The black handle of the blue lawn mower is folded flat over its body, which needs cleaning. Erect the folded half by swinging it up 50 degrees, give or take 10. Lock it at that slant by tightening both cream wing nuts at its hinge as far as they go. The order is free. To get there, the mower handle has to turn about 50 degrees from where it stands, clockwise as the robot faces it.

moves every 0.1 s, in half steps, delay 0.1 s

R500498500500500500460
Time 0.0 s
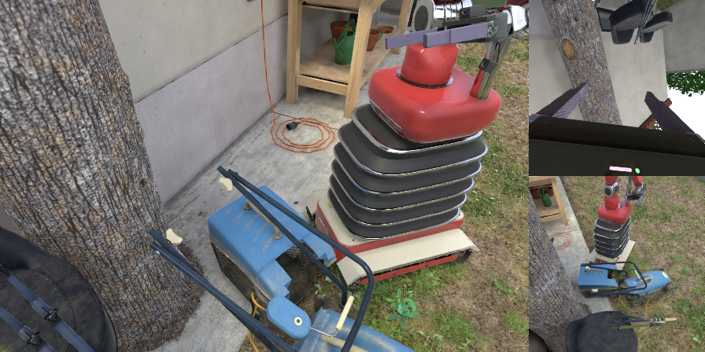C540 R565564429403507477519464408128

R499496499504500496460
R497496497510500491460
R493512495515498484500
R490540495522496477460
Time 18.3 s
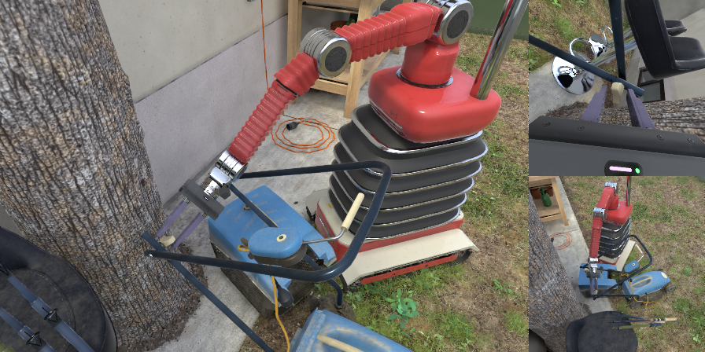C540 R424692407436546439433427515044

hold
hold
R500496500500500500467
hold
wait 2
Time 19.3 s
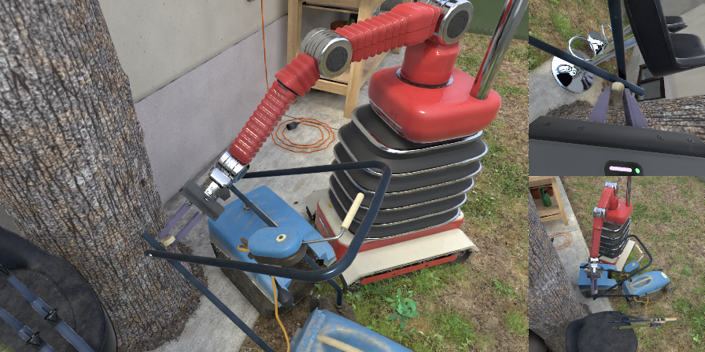C540 R424692407434546441434427516027

R503496500497500494500
R501496499494502487500
R501496499488504481500
R501498499483508475500
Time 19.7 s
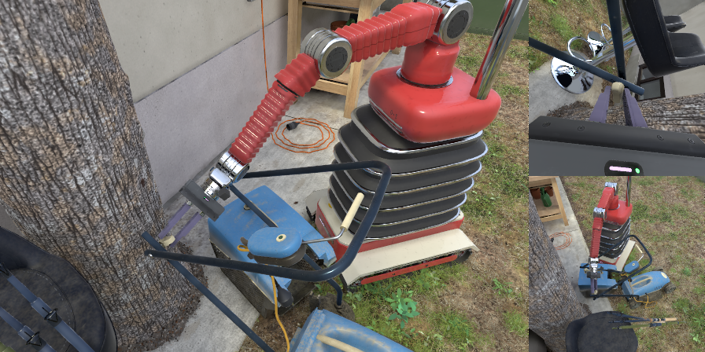C540 R424692407435546440433429518027

R501498499480510472500
R501496499479512468500
R500496497479512468500
R500496497479512468500
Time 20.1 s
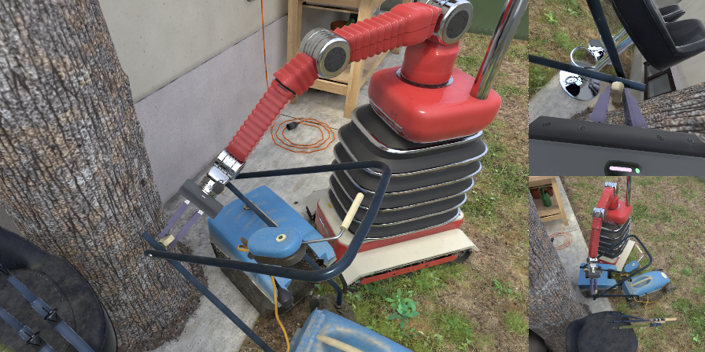C540 R424692407438548438424443531027

R502496496479512468500
R503496497479514468500
R503496497480514469500
R503496497482512471500
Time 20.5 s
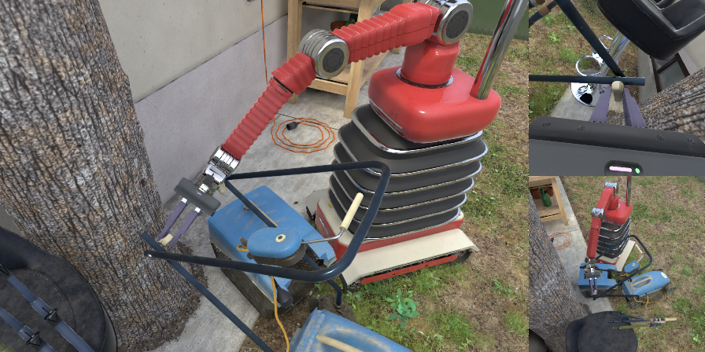C540 R424693407443551435418463543025

R503496497486510475500
R503496497488508481500
R503496497491506484500
hold
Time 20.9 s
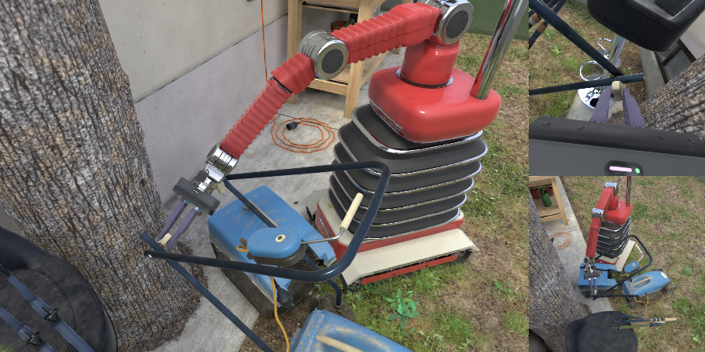C540 R424693407445552434417477551025

R504496499495502488500
hold
hold
R504496499498502491519
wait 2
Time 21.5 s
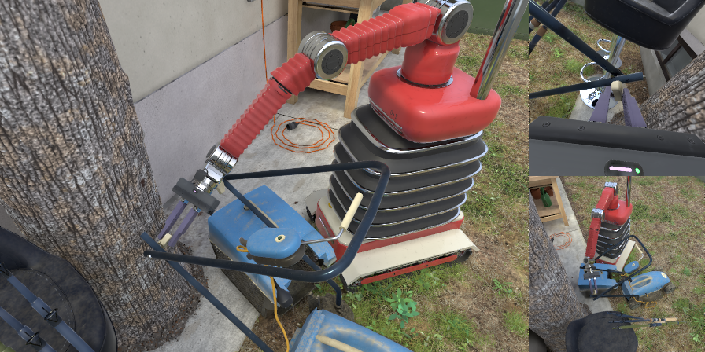C540 R424693407446552434417480553025

hold
hold
R504498502499500496500
R504494504
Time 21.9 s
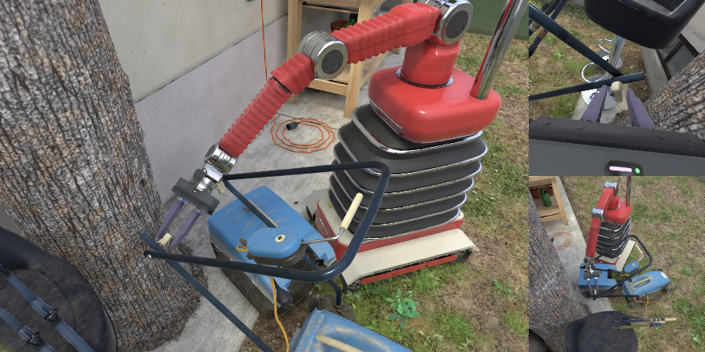C540 R424692406447553434417483553044

R512478519
R521458538501502499500
R520436560508508500500
R514426574518514502500
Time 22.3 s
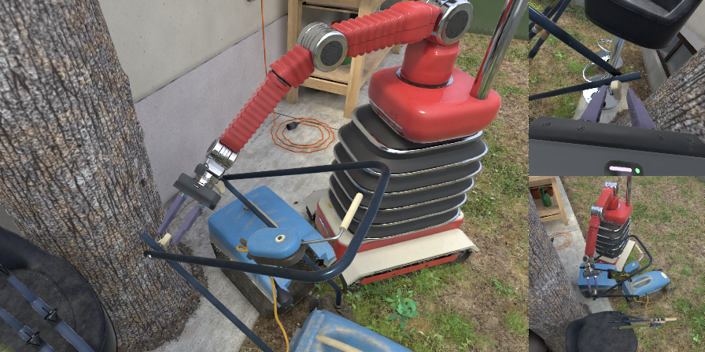C540 R426689410447553434417484554044

R501434581528518501500
R493456582535520500500
R491476582537522496500
R495490580537520493520
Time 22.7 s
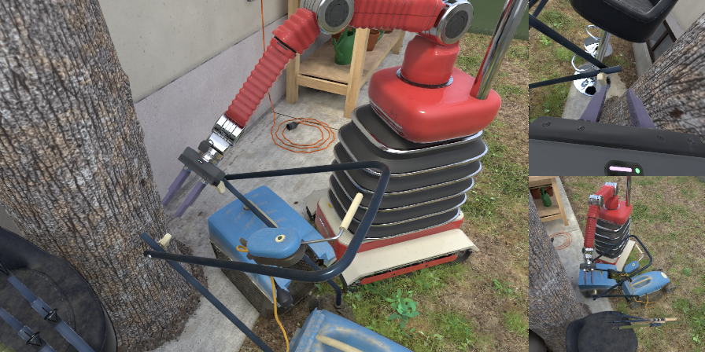C540 R426677425440562450424474559044

R499498579537520488500
R502502579538518485500
R506502575538518482500
R512506576535516479500
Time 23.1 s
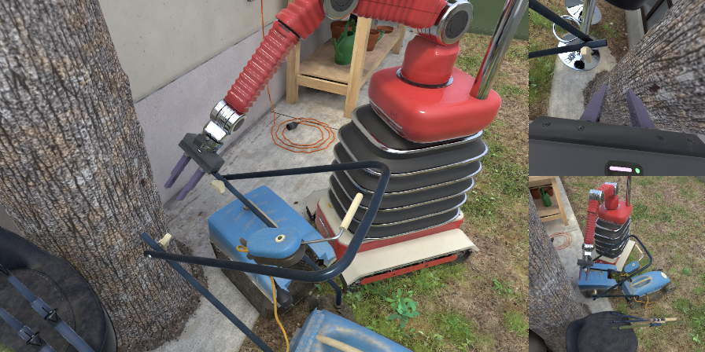C540 R426676441439575475430464561044

R521510570531514475500
R524510568526512469500
R534512555520508463500
R540512547515504460500
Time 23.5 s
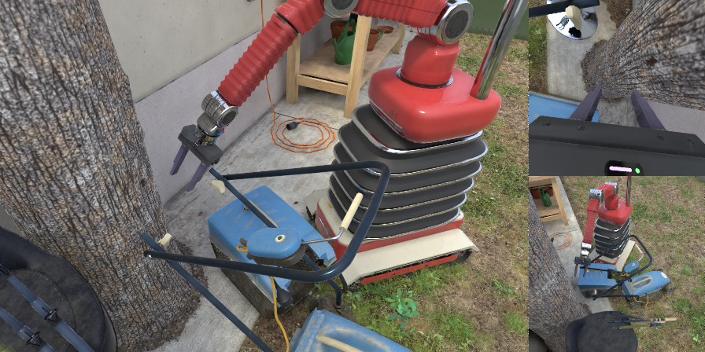C540 R430678455452588497429463560064

R545510535506500459500
R544506528499498457500
R544502519492496459500
R545498513488494460500
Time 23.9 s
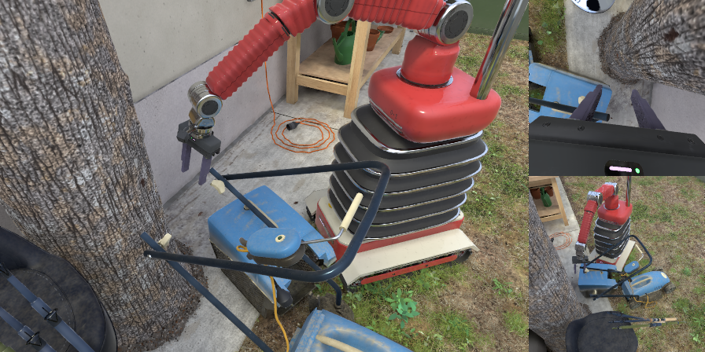C540 R438680463478598502421481559064

R543494509483492464500
R542492502480490464500
R537490502479490468500
R533490500479490474500
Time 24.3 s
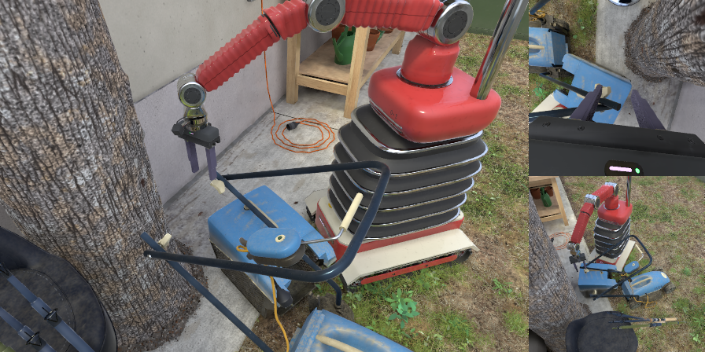C540 R446680464504600491417508555064

R525488501482492481500
R518490499488494487500
R508492500492496494500
hold
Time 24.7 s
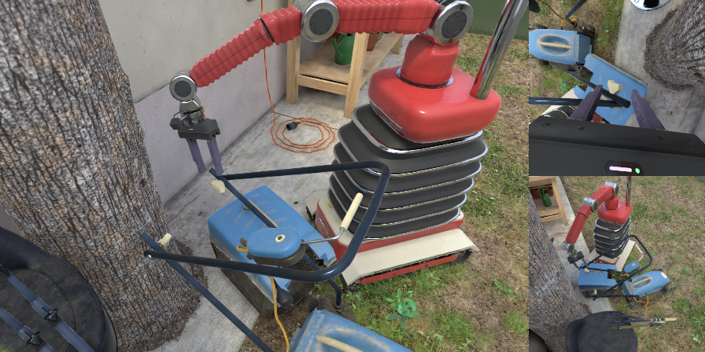C540 R452678464519596480417527548064

R503496500
hold
hold
R504512496501500499497
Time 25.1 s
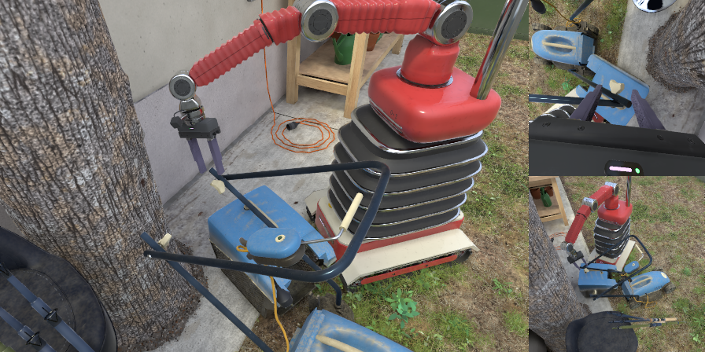C540 R452678464520595478416528547064

R508528490
R512546486
R512552486
R512552486
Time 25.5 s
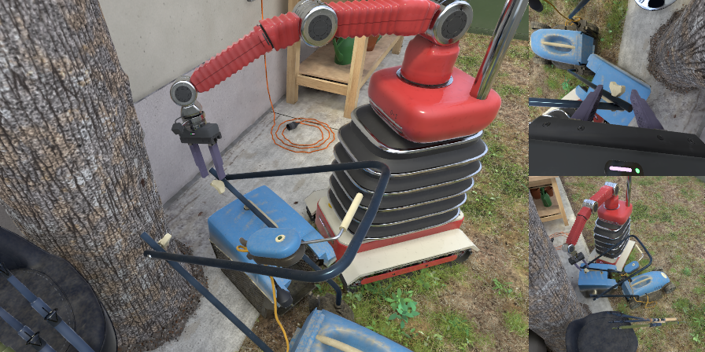C540 R453683463521595479417529547061

R509542489
R507530493
R506520495
R503510497
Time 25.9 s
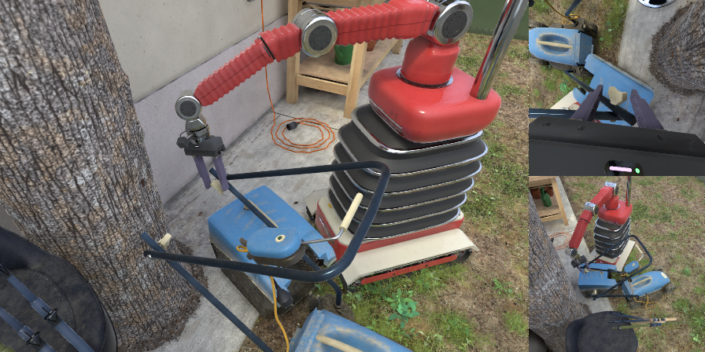C540 R455692460521595479417529547061

hold
hold
R501496499500500500460
R501496499500500500460
R501498499500500500460
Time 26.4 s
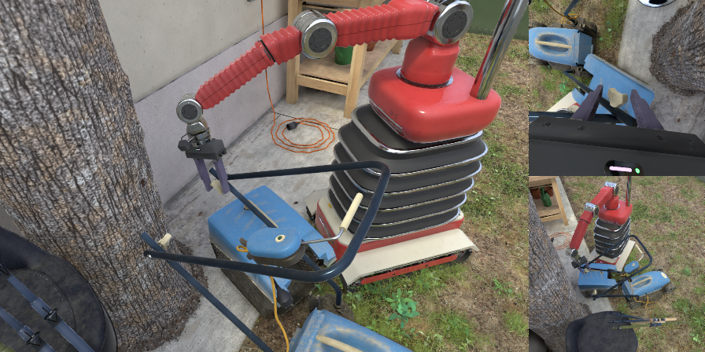C540 R456694460521595479417529547061

hold
R501498501500500500460
R501496501500500500466
hold
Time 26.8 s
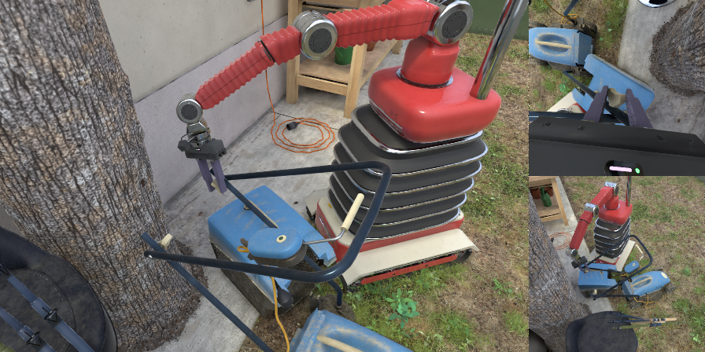C540 R456694460521595479417529547034

hold
hold
R499502501505500509500
R497502503513498515500
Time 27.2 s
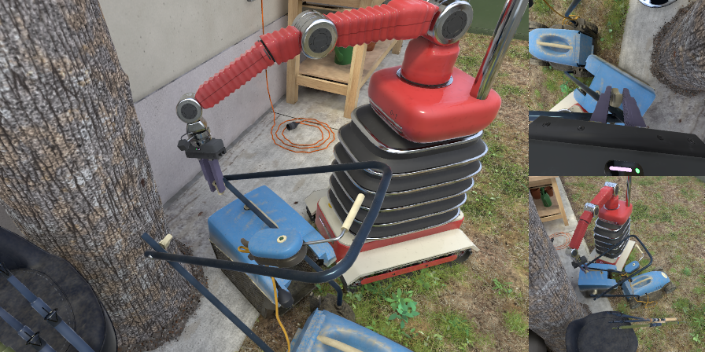C540 R456693460521595478417530547024

R497502506520498522500
R498502504526496525500
R497502506528498528500
R498502504530496527500
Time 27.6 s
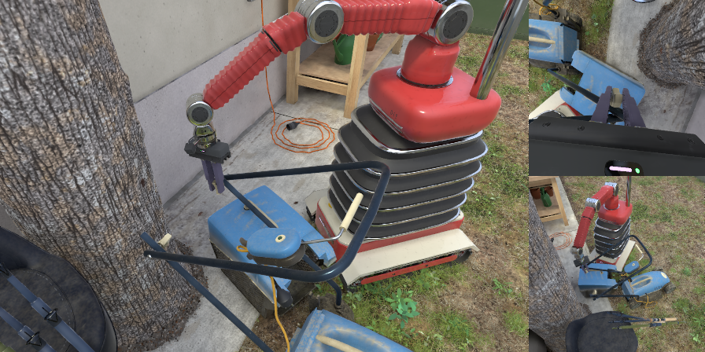C540 R455694460507599491414510550023

R498500504527498527500
R500500503527498527500
R501498504528500528500
R501498504530500527500
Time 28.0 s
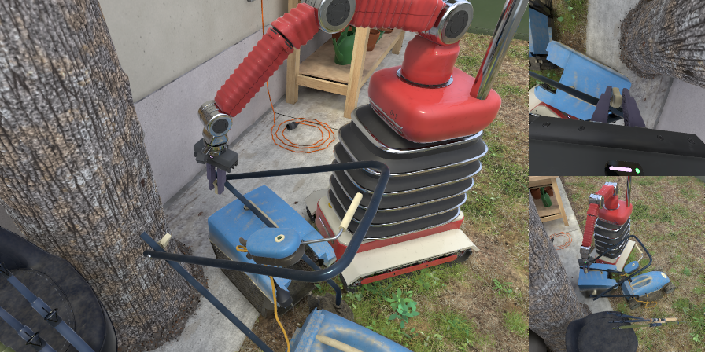C540 R454694461488599509414485550023

R501498504530502527500
R498496504530502527500
R498496504530502527500
R498496504530504527500
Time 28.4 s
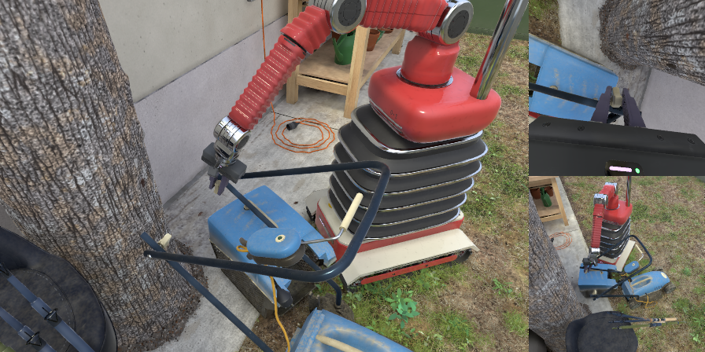C540 R454694462471592527420461546023

R498494504530504530500
R500494503530504530500
R501494504530506530500
R500494506528508528500
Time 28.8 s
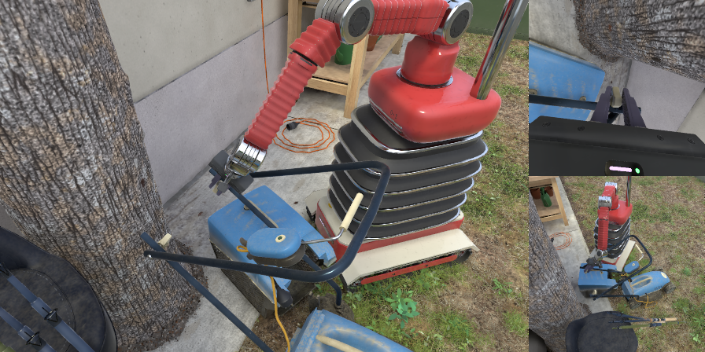C540 R453693462456579543431439540023

R498492504527506527500
R498492504524506524500
R500492503522506521500
R500494503516504518500
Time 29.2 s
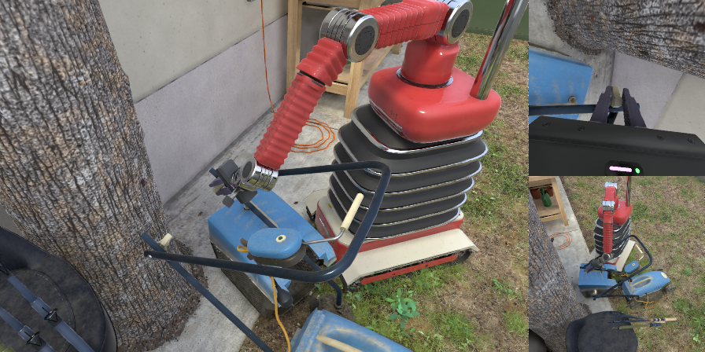C540 R453693463446564555444424533024

R500494503
R500496503507504510500
hold
hold
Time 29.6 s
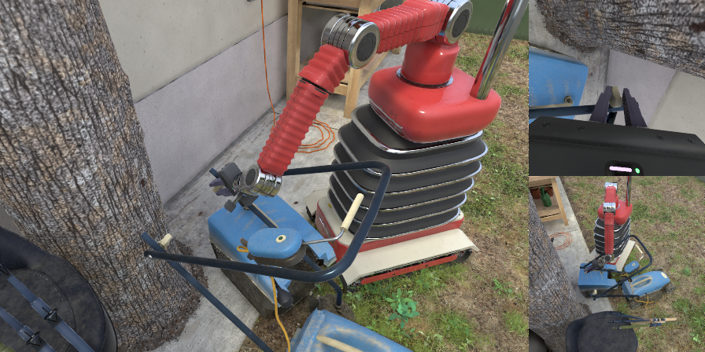C540 R453692463444560558446421530026

R500496503504504507518
hold
hold
hold
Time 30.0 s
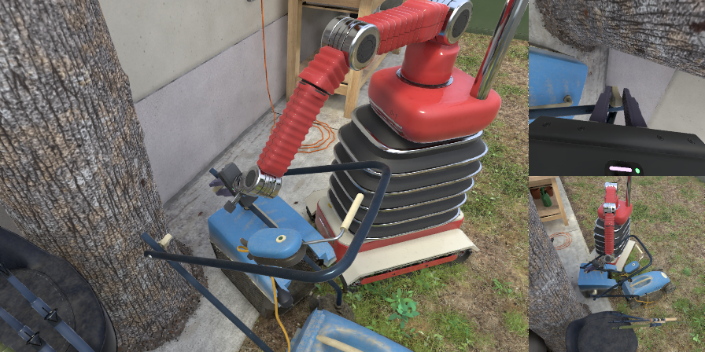C540 R453692463444559558447421529026

hold
hold
hold
hold
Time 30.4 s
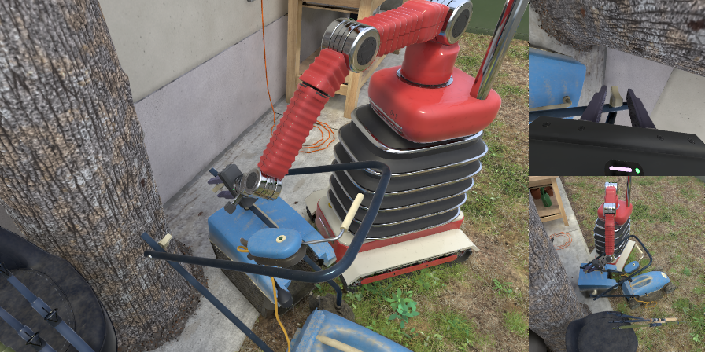C540 R453692463443557560449419529044

R503494497
R516480485500500500500
R530460470
R536432459
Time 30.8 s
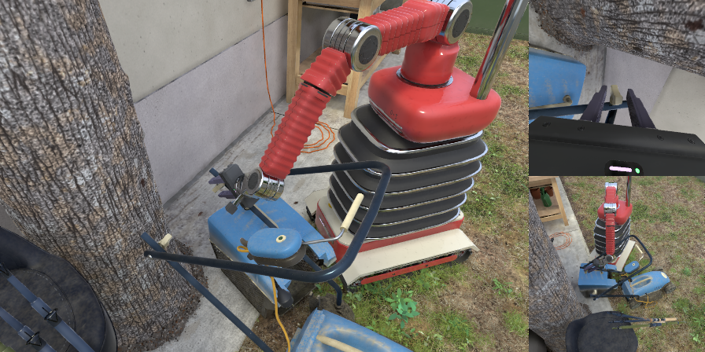C540 R455690461443557560449419529044

R533408462500500500536
R527390470
R518384481
R510386488
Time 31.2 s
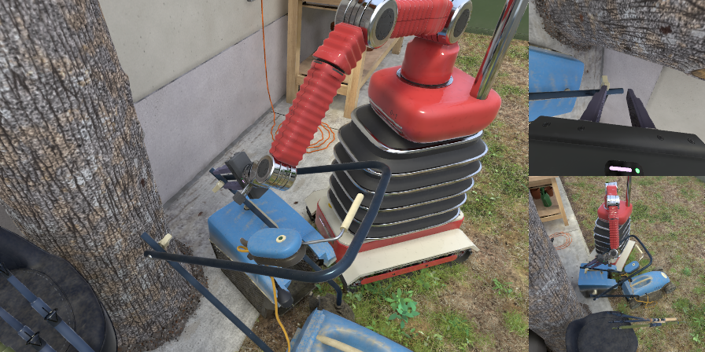C540 R461672454443557559449419529048

R510394493
R510410496
R509432498
R506460500
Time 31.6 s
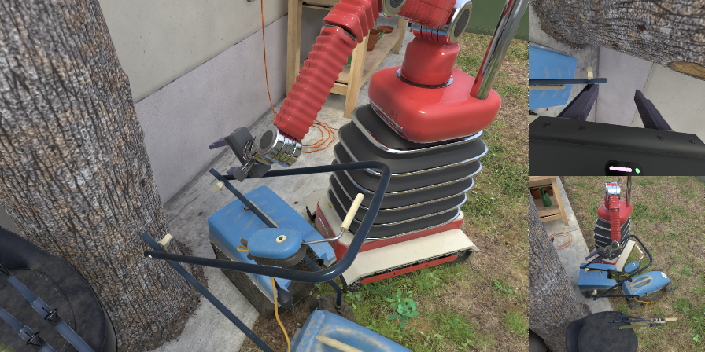C540 R462653452443557559449419529080

hold
hold
hold
hold
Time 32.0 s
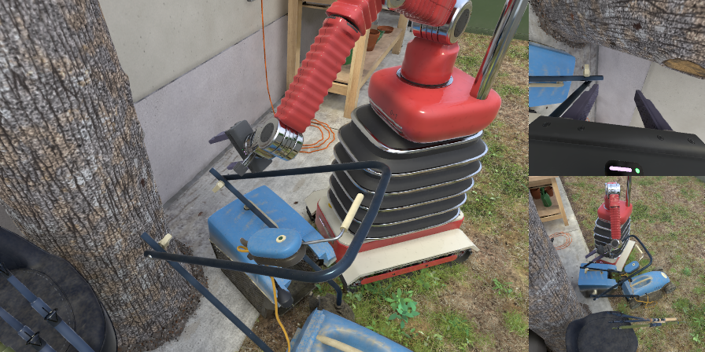C540 R463650453443557560449419529080

hold
hold
hold
hold
